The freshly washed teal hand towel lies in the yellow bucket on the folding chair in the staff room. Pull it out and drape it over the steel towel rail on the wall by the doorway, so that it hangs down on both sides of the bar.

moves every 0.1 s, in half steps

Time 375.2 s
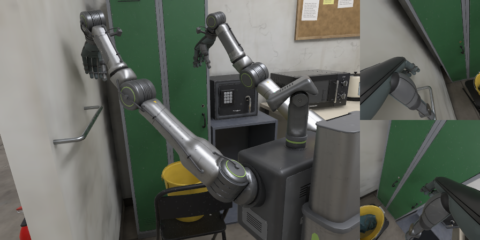C517 R528525588500600500454500589114t518487647i525624648m505625649r485625645l467623622e586537537 L410525519500600500546500411114t518513647i525376648m505376649r485375645l467377622e459537464

R504500498 L504498498
R504496498 L504496498
R504488498e499488499 L504488498e501490501
R506476497e499478501 L506476497e499480504
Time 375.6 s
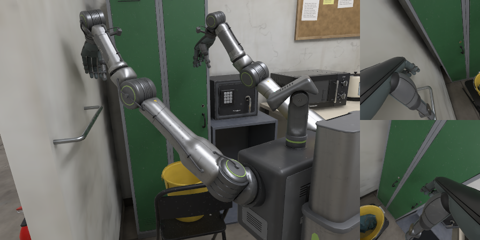C517 R527524588500600500454500589114t518487647i525624648m505625649r485625645l467623622e586535536 L410525519500600500546500411114t518513647i525376648m505376649r485375645l467377622e460536464

R506462497e497468503 L506462497e497468503
R506452497e499452499 L506452497e501452501
R506442497e501436487 L504440498e511432497
R506434497e503422479 L504432498e521418492
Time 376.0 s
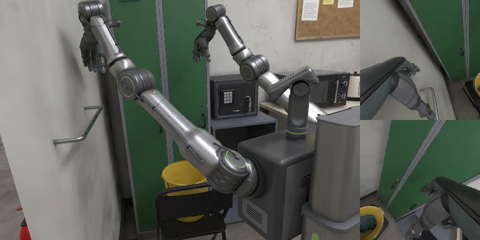C517 R527515588500600500454500589114t518487647i525624648m505625649r485625645l467623622e586528536 L410516519500600500546500411114t518513647i525376648m505376649r485375645l467377622e460528463

R506434497e503424481 L506432497e518422492
R506438497e502430486 L507436495e513428495
R504444498e500440492 L504442498e507438498
R503450500e499450501 L503448500e499452504
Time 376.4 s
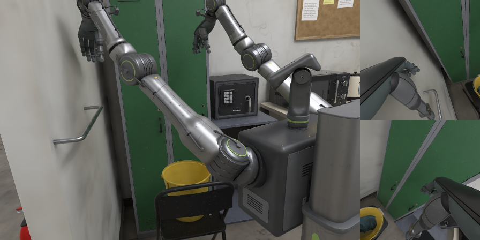C517 R528506588500600500454500589114t518487647i525624648m505625649r485625645l467623622e587515534 L410506519500600500546500411114t518513647i525376648m505376649r485375645l467377622e462515462

R504450498e497452503 L506450500e496454504
R504448498e499448499 L504448498e500450503
R506446497e498444496 L506446497e503444500
R507444495e500442494 L507442495e506442500
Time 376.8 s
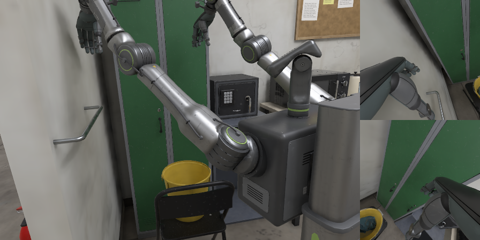C517 R527495588500600500454500589114t518487647i525624648m505625649r485625645l467623622e586506534 L410496519500600500546500411114t518513647i525376648m505376649r485375645l467377622e462506462

R507446495e500446497 L507444495e503444500
R506448497e499446499 L504446498e501448501
R504448498e499446499 L506448500e501446501
R504450498e497452503 L506450500e497454506
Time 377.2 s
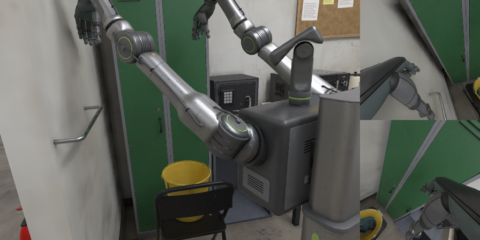C517 R527486588500600500454500589114t518487647i525624648m505625649r485625645l467623622e587497534 L410486519500600500546500411114t518513647i525376648m505376649r485375645l467377622e462497462

R506448497e499448499 L506448497e499450504
R506448497e499450501 L506448497e497452503
R506448497e497448500 L506446497e500450503
R506452497e498458509 L506450497e492460506
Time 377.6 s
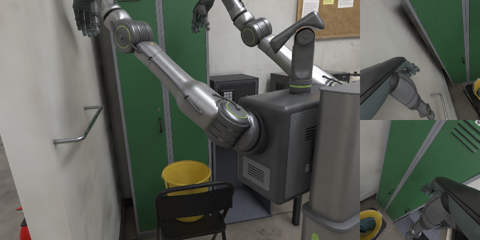C517 R527477588500600500454500589114t518487647i525624648m505625649r485625645l467623622e586488535 L410477519500600500546500411114t518513647i525376648m505376649r485375645l467377622e462488463

R506462497e494472519 L506460497e484476512
R506474500e495482514 L506474497e486486509
L506488500
hold
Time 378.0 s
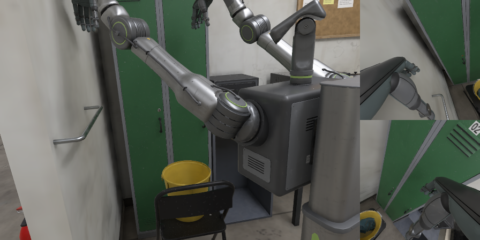C517 R527473588500600500454500589114t518487647i525624648m505625649r485625645l467623622e586485538 L410473519500600500546500411114t518513647i525376648m505376649r485375645l467377622e459485464

hold
hold
L507496495
hold
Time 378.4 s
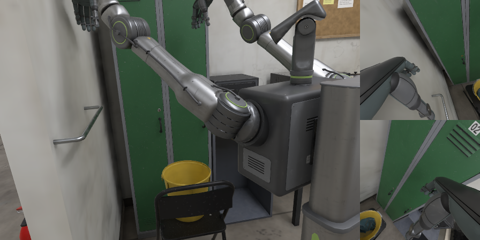C517 R528473588500600500454500589114t518487647i525624648m505625649r485625645l467623622e586484537 L410473519500600500546500411114t518513647i525376648m505376649r485375645l467377622e459485464

L504502501t500499501i500502501m500502500r500502500l500501501
L509514514499506499500t500495501i500505501m500505500r500505500l500504502
L516532530496512499500t500492501i500508501m500508500r500508500l500506503
L522554550493518496500t500489501i500509500m500510500r500510500l500507503
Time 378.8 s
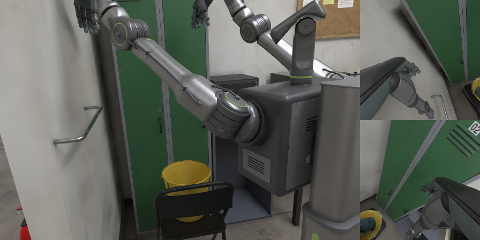C517 R528473588500600500454500589114t518487647i525624648m505625649r485625645l467623622e586484537 L411476522501600498542498409106t518507648i525383650m505382649r485382645l467382625e459486465

L526572567490524496500t500491500i500510499m500511500r500511500
L529588578490526493500t500494500i500510500m500511500r500511500l501504502
L531596582490528493500t500496500i500510500m500511500r500510500l501505503
L530602579493526493500t500496500i500506500m500510500r500510500l501508503
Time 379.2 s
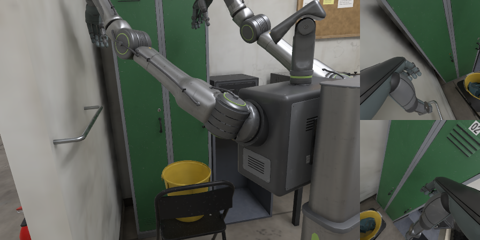C517 R528473588500600500454500589114t518487647i525624648m505625649r485625645l467623622e586484537 L415492536504600491527491404083t518498649i525396649m505396649r485395645l467389628e458494473

L530604576494526495500t500493500i500504500m500505500r500505500
L529606572494524495500t500491500i500504500m500504500r500504500l500504501
L529608569495524493500t500498500m500501500l499502499
L533610565495524493500t501488500i500510500m500506500
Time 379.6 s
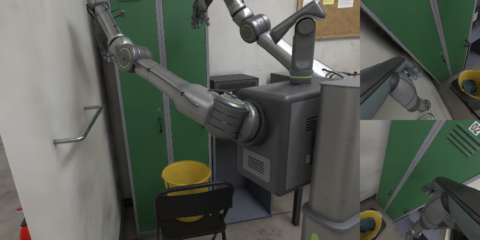C517 R527473588500600500454500589114t518487647i525624648m505625649r485625645l467623622e586484537 L419508547505599487514487402072t518490649i525401649m505401649r485400645l468398631e457507481

L534614561497524494500t500501500i500501500m500501500l499497499
L535616556497522494500t500498499l499499500
L535616554497522494500m500498500l500501500
L538618548496522496500l500502500
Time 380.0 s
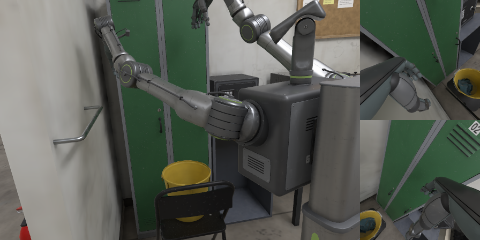C517 R527473588500600500454500589114t518487647i525624648m505625649r485625645l467623622e586484537 L425531559507598484498484401068t518487648i525402649m505402649r485401645l467398630e455523488

L539618544497522497500
L540620539497520497500
L541620535498520496500
L544622529498520496500
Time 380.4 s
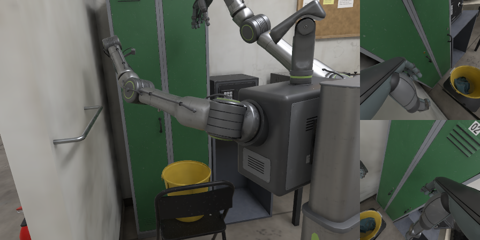C517 R528473588500600500454500589114t518487647i525624648m505625649r485625645l467623622e586484537 L431553567506598481485482403068t518487648i525402649m505402649r485401645l467398630e456539492

L545622525499520499500
L548624522499520499500
L549622518499520499500
L551622512499520499500
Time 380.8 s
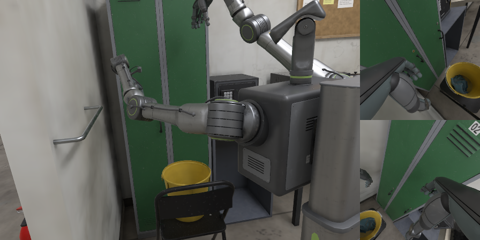C517 R528473588500600500454500589114t518487647i525624648m505625649r485625645l467623622e586484537 L438575571504598479473481406068t518487648i525402649m505402649r485401645l467398630e457558494

L553622508499520499500
L555622505500520500500
L555622502499518501500
L557620497497518500500
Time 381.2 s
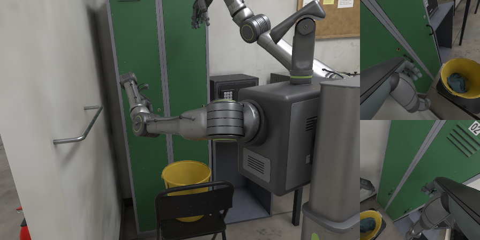C517 R527473588500600500454500589114t518487647i525624648m505625649r485625645l467623622e586484537 L447597572501598478462480410068t518487648i525402649m505402649r485401645l467398630e460576493

L559620494496518502500
L560618490496520502500
L562618486496520502500
L564616483494520503500
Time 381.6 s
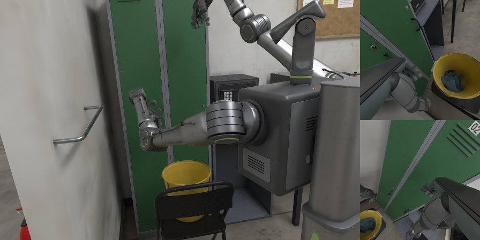C517 R528473588500600500454500589114t518487647i525624648m505625649r485625645l467623622e586484537 L457618570497597476452478415068t518487648i525402649m505402649r485401645l467398630e467593492

L566616481494518503500
L566614479493518505500
L565614476493518505500
L567614474493520505500
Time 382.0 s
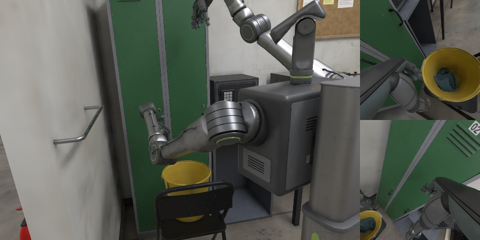C517 R528473588500600500454500589114t518487647i525624648m505625649r485625645l467623622e586484537 L466636567493596473445474421068t518487648i525402649m505402649r485401645l467398630e476608489

L568614473492520506500
L569612471492518506500
L569612471490518508500
L569612471490518508500
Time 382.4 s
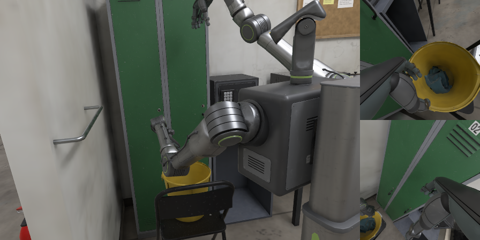C517 R528473588500600500454500589114t518487647i525624648m505625649r485625645l467623622e586484537 L479659562485594469436467431068t518487648i525402649m505402649r485401645l467398630e488621486

L568610473490518508500
L564604474492516506500
L557594476492514506500
L544574481495510506500
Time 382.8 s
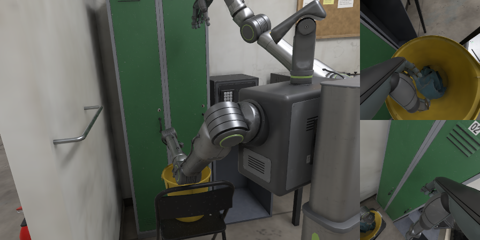C517 R528473588500600500454500589114t518487647i525624648m505625649r485625645l467623622e586484537 L489677557478591465431460439068t518487648i525402649m505402649r485401645l467398630e500630484

L532552486496508504500
L518528492
hold
hold
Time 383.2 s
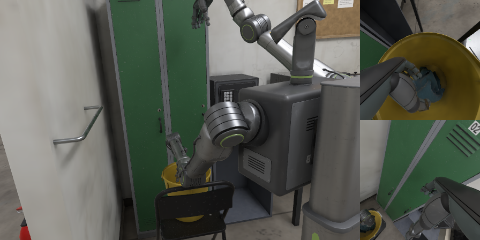C517 R528473588500600500454500589114t518487647i525624648m505625649r485625645l467623622e586484537 L492682556476590465431459441068t518487648i525402649m505402649r485401645l467398630e505632483

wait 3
L503496497
L503494497
hold
hold
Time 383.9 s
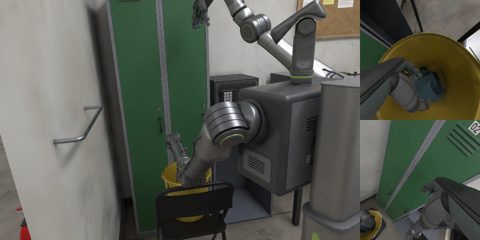C517 R528473588500600500454500589114t518487647i525624648m505625649r485625645l467623622e586484537 L493682556476590465431459441068t518487648i525402649m505402649r485401645l467398630e505632483

hold
L497518500497502500500
L493540505494504500500
L489568506493506499500
L486588506494508500500
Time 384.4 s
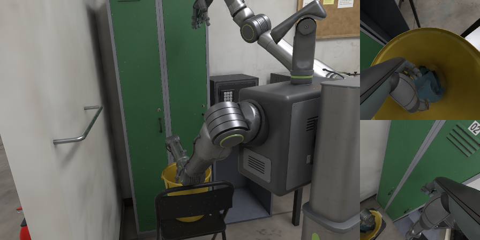C517 R528473588500600500454500589114t518487647i525624648m505625649r485625645l467623622e586484537 L491688557476589462429457444068t518487648i525402649m505402649r485401645l467398630e504630485

L487604502497508500500
L487610499501508501500
L490606496507508501500
L491596495511506502500
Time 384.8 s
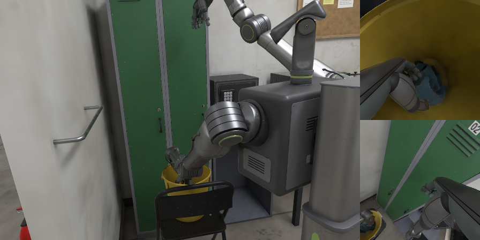C517 R528473588500600500454500589114t518487647i525624648m505625649r485625645l467623622e586484537 L489707557474589462427456448068t518487648i525402649m505402649r485401645l467398630e503625490

L496576496513504504500
L498556496511502502500t500498500i500502500m500502500r500502500l500501500
L501532499509500502500t500494500i500505500m500505500r500505500l500504500
Ll500504500
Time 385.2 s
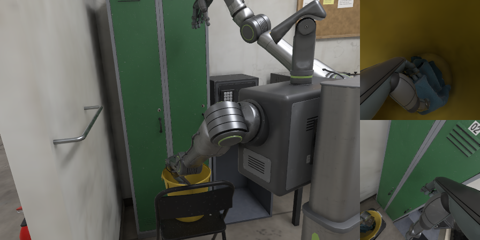C517 R528473588500600500454500589114t518487647i525624648m505625649r485625645l467623622e586484537 L488719557472590468427458447063t518485648i525404649m505404649r485403645l467400630e502623491

L503502497t500495500i500505500m500505500r500505500l500504500
L501500496t500496500i500505500m500505500r500505500l500504500
L501500496i500505500m500505500r500505500l500504500
L501500496t500497500i500505500m500505500r500505500l500504500
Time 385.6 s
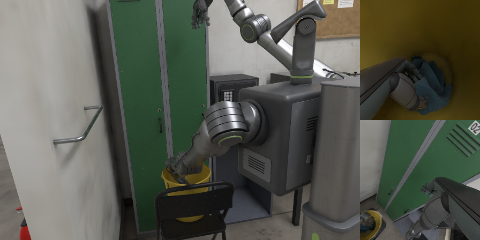C517 R528473588500600500454500589114t518487647i525624648m505625649r485625645l467623622e586484537 L488720558472591469427458446051t518480648i525410649m505411649r485409645l467405630e502622492

L503498494501500501500t499497500i500505500m500505500r500505500l500504500
L503498494t499496500i500505500m500505500r500505500l500504500
L503500494t500496500i500505500m500505500r500505500l500504500
Lt500496500i500505500m500505500r500505500l500504500
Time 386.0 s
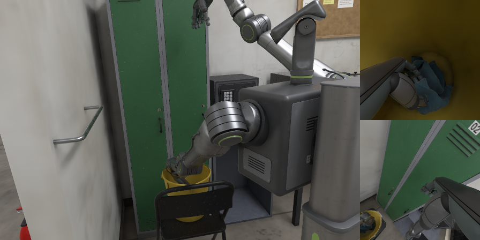C517 R528473588500600500454500589114t518487647i525624648m505625649r485625645l467623622e586484537 L488720558471591469427458446043t518476648i525416649m505416649r485415645l467410630e502623491

L503500494t500496500i500505500m500505500r500505500l500504500
Lt500496500i500506500m500505500r500505500l500505500
L503498494t500496500i500506500m500505500r500505500l500505500
L501498496t500496500i500506500m500505500r500505500l500505500
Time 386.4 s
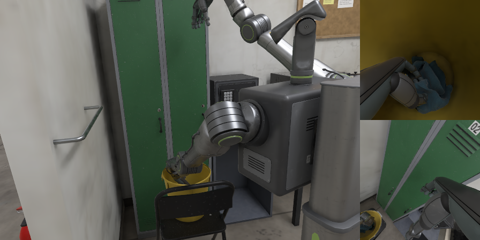C517 R528473588500600500454500589114t518487647i525624648m505625649r485625645l467623622e586484537 L488721558471591469427458446031t518471648i525423649m505423649r485422645l467416630e502622492

L501500496503500500500t500496500i500506500m500505500r500505500l500506500
Lt500496500i500506500m500505500r500505500l501506500
Lt500495500i500506500m500505500r500505500l501506500
L503498494t500495500i500506500m500505500r500505500l500506500
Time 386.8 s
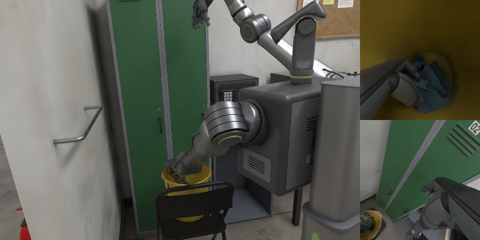C517 R528473588500600500454500589114t518487647i525624648m505625649r485625645l467623622e586484537 L488722558471591470427459445020t518467648i525430650m505429649r485428645l467423630e502623491

Lt500495500i500507500m500505500r500505500l500505500
L503500494t500495500i500507500m500505500r500505500l500506500
Lt500494500i500508499m500506500r500505500l500506500
L501498496501500501500t500493499i500508498m500506499r500506500l500506500
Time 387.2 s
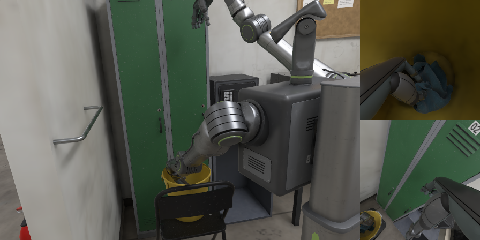C517 R528473588500600500454500589114t518487647i525624648m505625649r485625645l467623622e586484537 L488722558471591470427459445010t518464649i525437650m505434650r485434645l467431630e502622492

L503500494t500492499m500506499r500506500l500506500
Lt500496499m500506499r500506500l500506500
Lm500506499r500505499l500506500
L503494494t500493499i500502500m500502499
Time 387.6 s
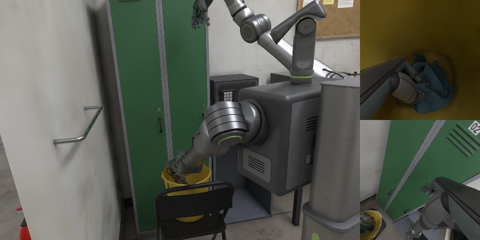C517 R528473588500600500454500589114t518487647i525624648m505625649r485625645l467623622e586484537 L488723558471591471427459445007t518464649i525440650m505438650r485441645l467438630e502622492

L501480493497498497500t502480494i499508497m500504497
L500462494494498495500t503466488i498516493m500508495r500501500
L498436496491496492500t505458482i497520491m501512494
L501414496491494489500
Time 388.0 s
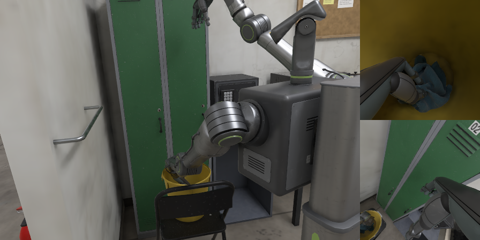C517 R528473588500600500454500589114t518487647i525624648m505625649r485625645l467623622e586484537 L488718558474591468427459445004t518462649i526442649m504438649r485442645l467440630e502623491

L503398494491492489500
L502388491492492488500i496520491
L501380493495490490500t504460483m500513494
L501376493500486492500
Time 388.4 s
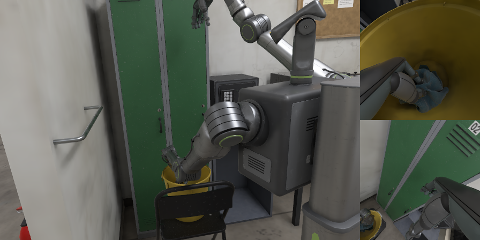C517 R528473588500600500454500589114t518487647i525624648m505625649r485625645l467623622e586484537 L488700557481591464427462443003t517460648i524440649m505438650r485442645l467440630e500628485

L503374494505482494500i498521490
L501374493511480497500i499522490
L501374493517478499500t505460483
L502374491521476500500
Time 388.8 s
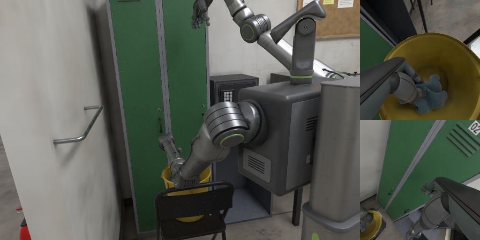C517 R528473588500600500454500589114t518487647i525624648m505625649r485625645l467623622e586484537 L488678556487594468433468433003t517459648i525439650m504437650r485442645l467440630e498633479

L504376490524474503500
L507380490529472504500
L507384490530472506500
L508388488531472507500
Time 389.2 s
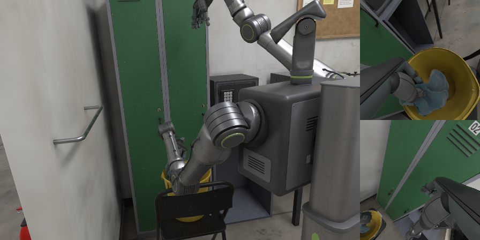C517 R528473588500600500454500589114t518487647i525624648m505625649r485625645l467623622e586484537 L489660555489597481444478420003t516459648i525439650m504437651r485442645l467440630e497637474

L507390490531474507500
L505392488531474507500
L507394490531474507500
L507398490529474507500t507461483
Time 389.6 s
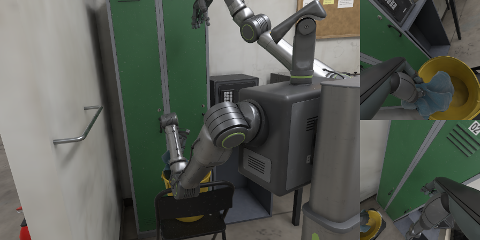C517 R528473588500600500454500589114t518487647i525624648m505625649r485625645l467623622e586484537 L490639554486599500460494409003t515458648i525439650m504436651r485442645l467440630e497639471

L507410490526476505500
L505428491520482505500
L503452494514488502500
L503474497m502516492
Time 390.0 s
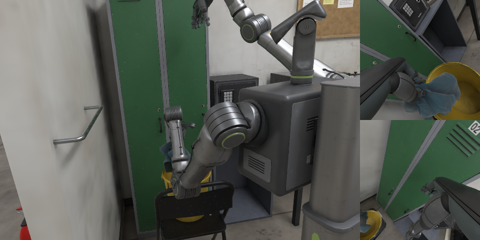C517 R528473588500600500454500589114t518487647i525624648m505625649r485625645l467623622e586484537 L490626553483598512471506404003t515458648i525439650m504436651r485442645l467440630e498638472

hold
hold
hold
hold
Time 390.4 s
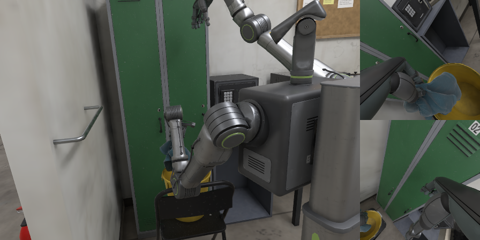C517 R528473588500600500454500589114t518487647i525624648m505625649r485625645l467623622e586484537 L490625553483598512472507404003t515458648i525439650m506435652r485442645l467440630e498638472

hold
hold
L503500500
hold
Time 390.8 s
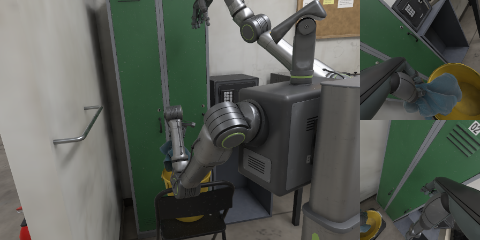C517 R528473588500600500454500589114t518487647i525624648m505625649r485625645l467623622e586484537 L490625553482598512472507404003t515458648i525439650m506435652r485442645l467440630e498638472

hold
hold
hold
L503496497
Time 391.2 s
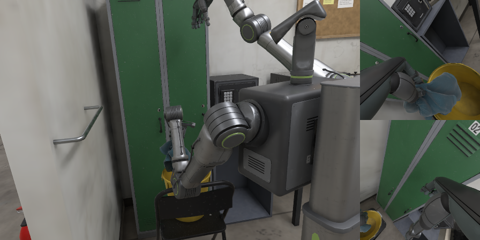C517 R528473588500600500454500589114t518487647i525624648m505625649r485625645l467623622e586484537 L491625553482598512472507404003t515458648i525439650m506435652r485442645l467440630e498638472

hold
hold
hold
hold
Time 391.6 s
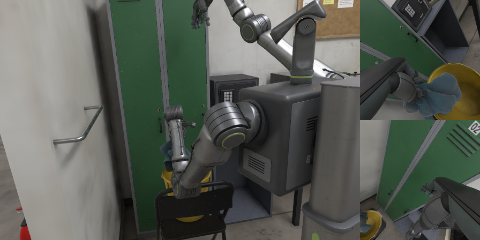C517 R528473588500600500454500589114t518487647i525624648m505625649r485625645l467623622e586484537 L491625553482598512472507404003t515458648i525439650m506435652r485442645l467440630e498638472

hold
hold
hold
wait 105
R490514505496496510500t500501500i500499500m500499500r500499500l500499500 L504476501506498500500
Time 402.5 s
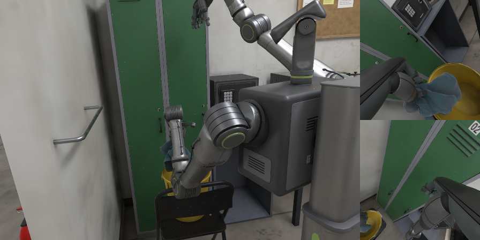C517 R528473588500600500454500589114t518487647i525624648m505625649r485625645l467623622e586484537 L491625553483598512472507404003t515458648i525439650m506435652r485442645l467440630e498638472

R475528515493492523500t500504501i500496501m500496500r500496500l500497502 L504452504510498498500
R464546527487490535500t500507501i500493501m500492500r500492500l500495503 L505420507517496496500
R462556530483488539500t500508501i500494500m500490500r500490500l500493504 L506402508521494495500
R461564524483488542500i500496500m500495500r500495500 L509384508524494492500
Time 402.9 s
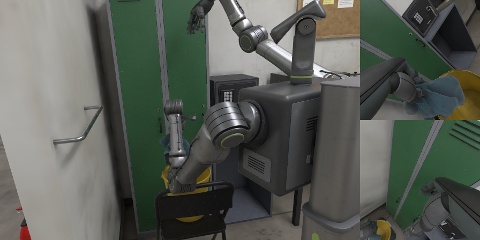C517 R520480592481598492449497586102t518496648i525616649m505615649r485616645l467616626e587495547 L491611555484596522475518405003t515458648i525439650m506435652r485442645l467440630e494635475

R465570517483490542500t500504500i500496500m500496500r500496500l500498501 L509374508527494492500
R472578507484494545500t500503500i500498500m500499500l500499500 L506368505527494492500
R479586500482496543500t500512501i500493501m500496500 L504368504527494492500
R488594489482498543500t500501500i500499500m500499500 L502368504527492492500
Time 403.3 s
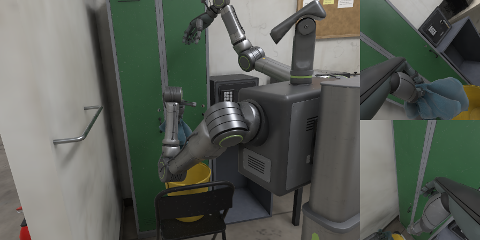C517 R513494594458589483447491584090t518504649i525611650m505612649r485613645l467614627e589519562 L492589557488592536480533408003t515458648i525439650m506435652r485442645l467440630e484624481

R496598480481500542500t500506500i500497500m500497500 L499370504527492492500
R506602470481502542500t500494499i500502499m500501500l501498501 L497370503527492492500
R514606461481502539500t500496499 L496370499527494492500
R523612454481504539500m500501500 L494368497527494492500
